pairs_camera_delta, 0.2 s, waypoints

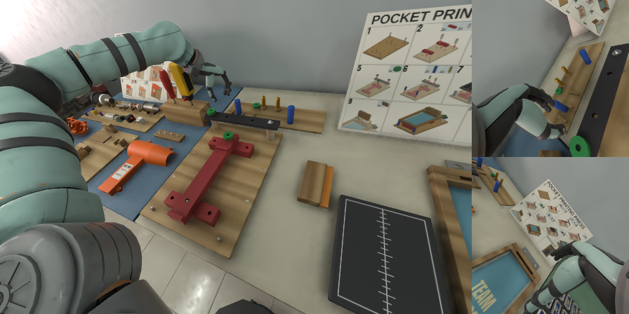R 481 -2 129, 16 67 72, 26 -74 63, 81, tips 13 -10 103, 18 89 104, 3 90 105. L -50 -200 579, 15 68 71, -75 56 -37, 35, tips 13 -17 104, 20 -66 105, 5 -63 105. Base. Head 36 35. Camera 1251, -16 -67 -72

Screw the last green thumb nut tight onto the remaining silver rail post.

R: position x=+0 y=+1 z=-1 rotation rx=+0.1 ry=-0.1 rz=+0.0 thumb thumb_x=+0 thumb_y=+0 thumb_z=+0 index index_x=+0 index_y=+0 index_z=+0 middle middle_x=+0 middle_y=+0 middle_z=+0 | L: position x=+22 y=-12 z=+10 rotation rx=-1.0 ry=-6.5 rz=-7.0 grip=+2 thumb thumb_x=+0 thumb_y=+2 thumb_z=+0 index index_x=+0 index_y=+2 index_z=+0 middle middle_x=+0 middle_y=-1 middle_z=+0 | base forward=+0 left=+0 turn_left=+0.0
